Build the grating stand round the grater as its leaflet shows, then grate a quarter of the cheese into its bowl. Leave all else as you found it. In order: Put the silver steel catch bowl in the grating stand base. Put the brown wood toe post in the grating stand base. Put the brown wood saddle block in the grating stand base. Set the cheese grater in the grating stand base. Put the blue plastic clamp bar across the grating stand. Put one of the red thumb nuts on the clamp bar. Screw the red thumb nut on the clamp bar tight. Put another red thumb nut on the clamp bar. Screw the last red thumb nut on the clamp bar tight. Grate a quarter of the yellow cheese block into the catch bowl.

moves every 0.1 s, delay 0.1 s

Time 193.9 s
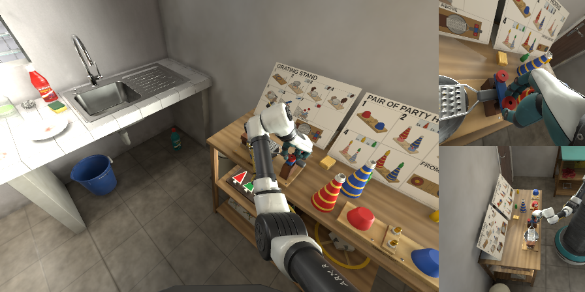C545 R569634370500600501600500502024t514525624i525563626m506565626r490539561l479539554e536614294 E499543

R498498498499503500500i499509499m500506499r500500502l500500502
Rt501500500l500500503
Ri499503500m500502500r500500502l500500503
R499499500500488500500t500502500r500500502
R499499500500467500500m500499500r500500502l500500502
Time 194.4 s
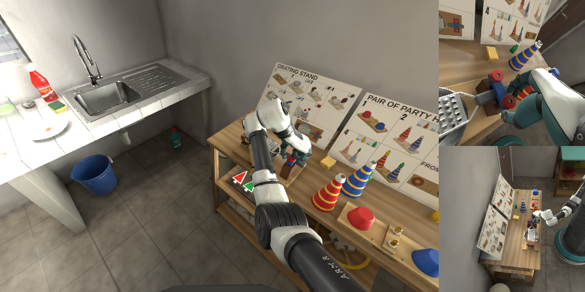C545 R569634370500600500599500489035t515522624i524572625m506572625r490540563l478539558e536611297 E499543

R499499498499449500500
R499498498500442500500r500501501l501500501
R500498498500441500500r500501501
R500498499500441500500
R500498499500442500500
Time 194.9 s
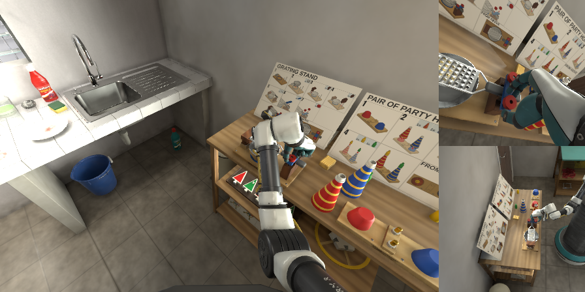C545 R569635370500600500578501563033t515523624i524571626m506571625r490540566l479539560e539623285 E499543

R499498500501442500500
R499498499501441500500
R499498499500441500500
R499498499500441500500t500504501i500494500m500495500
R499498499499442501500
